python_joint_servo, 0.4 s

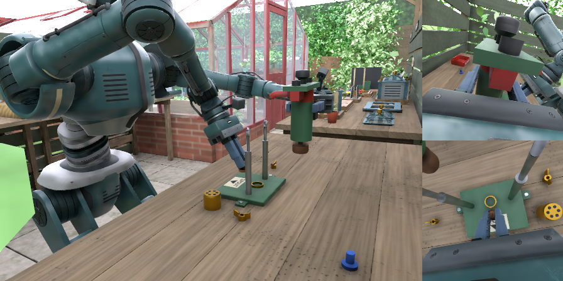R joints 112 -10 -116 106 -106 69 121, 391 93 872, 51 0 -86, 0 -100 0, 11. L joints 67 56 -74 76 -9 72 -97, 515 189 1005, -2 -100 1, -100 2 -1, 54. Torso joints 331. Base. Camera 711 -589 1118, -50 83 -24, 86 51 -4
right.servo_j([1.959, -0.176, -2.030, 1.843, -1.847, 1.201, 2.108])
right.gripper.move(0.011)
left.servo_j([1.178, 0.970, -1.288, 1.319, -0.163, 1.261, -1.685])
left.gripper.move(0.054)
torso.move(0.331)
base.move(0.000, 0.000, 0.000)

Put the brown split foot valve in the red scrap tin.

right.servo_j([2.031, 0.014, -2.068, 2.149, -1.927, 1.206, 2.224])
right.gripper.move(0.008)
left.servo_j([1.176, 0.974, -1.285, 1.326, -0.155, 1.259, -1.687])
left.gripper.move(0.044)
torso.move(0.333)
